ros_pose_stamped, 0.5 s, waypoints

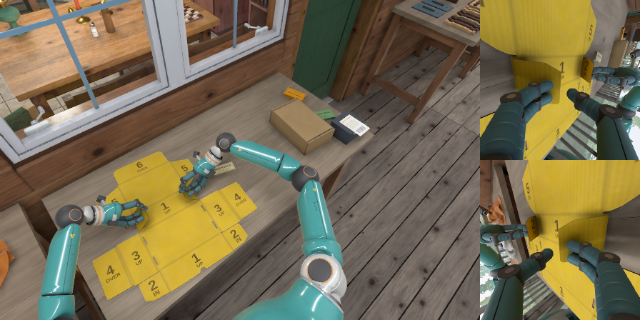R 637 -122 71, 3 75 -66, -4 -66 -75, 20, tips 0 -19 145, 12 18 147, -12 19 147. L 651 51 71, -4 -76 -65, -3 -65 76, 21, tips 0 19 145, 12 -18 147, -12 -19 148. Base. Camera 75 113 1006, 47 -40 -79, -61 -79 4
right_pose: {position: {x: 0.6369, y: -0.1219, z: 0.0710}, orientation: {x: -0.910, y: 0.027, z: -0.007, w: 0.413}}
right_gripper: {position: 0.0205}
right_thumb: {thumb_x: 0.0000, thumb_y: -0.0192, thumb_z: 0.1452}
right_index: {index_x: 0.0115, index_y: 0.0180, index_z: 0.1467}
right_middle: {middle_x: -0.0115, middle_y: 0.0188, middle_z: 0.1471}
left_pose: {position: {x: 0.6508, y: 0.0510, z: 0.0711}, orientation: {x: 0.909, y: -0.022, z: -0.013, w: 0.416}}
left_gripper: {position: 0.0208}
left_thumb: {thumb_x: 0.0000, thumb_y: 0.0192, thumb_z: 0.1452}
left_index: {index_x: 0.0115, index_y: -0.0184, index_z: 0.1471}
left_middle: {middle_x: -0.0115, middle_y: -0.0191, middle_z: 0.1478}
base: {forward: 0.0000, left: 0.0000, turn_left: 0.000}

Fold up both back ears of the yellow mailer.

right_pose: {position: {x: 0.6394, y: -0.0919, z: 0.0353}, orientation: {x: -0.959, y: 0.028, z: -0.003, w: 0.283}}
right_gripper: {position: 0.0217}
right_thumb: {thumb_x: 0.0000, thumb_y: -0.0194, thumb_z: 0.1452}
right_index: {index_x: 0.0115, index_y: 0.0180, index_z: 0.1468}
right_middle: {middle_x: -0.0115, middle_y: 0.0198, middle_z: 0.1473}
left_pose: {position: {x: 0.6497, y: 0.0202, z: 0.0360}, orientation: {x: 0.958, y: -0.024, z: -0.012, w: 0.285}}
left_gripper: {position: 0.0214}
left_thumb: {thumb_x: 0.0000, thumb_y: 0.0193, thumb_z: 0.1452}
left_index: {index_x: 0.0115, index_y: -0.0183, index_z: 0.1461}
left_middle: {middle_x: -0.0115, middle_y: -0.0215, middle_z: 0.1470}
base: {forward: 0.0000, left: 0.0003, turn_left: 0.000}
